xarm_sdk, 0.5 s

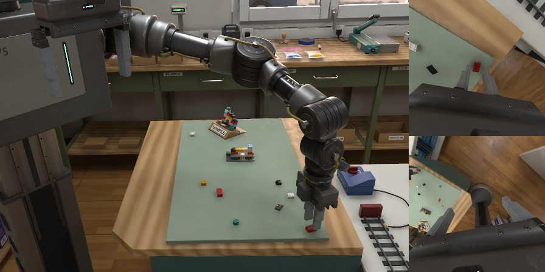R 455 -41 1362, 0 0 -100, 0 -100 0, 110. L 626 399 905, 0 0 -100, 87 -49 0, 28. Base. Camera 970 -316 1545, -63 63 -46, 72 70 -3
right.set_servo_cartesian([455.1, -40.7, 1361.9, 180.0, 0.0, 0.0])
right.set_gripper_position(850)
left.set_servo_cartesian([625.7, 399.2, 905.3, 179.9, 0.1, 61.0])
left.set_gripper_position(215)
base.move(0.0, 0.0, 0.0)

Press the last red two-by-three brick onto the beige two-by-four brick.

right.set_servo_cartesian([455.0, -40.7, 1361.8, 180.0, 0.0, 0.0])
left.set_servo_cartesian([625.1, 398.5, 889.3, 179.9, 0.1, 61.5])
